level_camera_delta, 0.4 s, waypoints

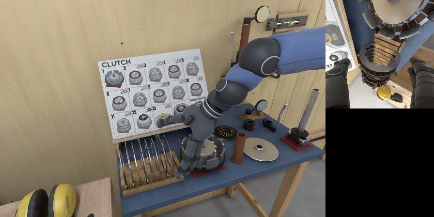R 4 404 455, -59 79 15, 34 42 -84, 152, tips 0 -92 177, 15 91 178, -15 91 178. Base. Camera 535, -3 50 87, 100 6 0

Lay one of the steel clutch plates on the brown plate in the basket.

R496548519501501499500i500500500m500500500
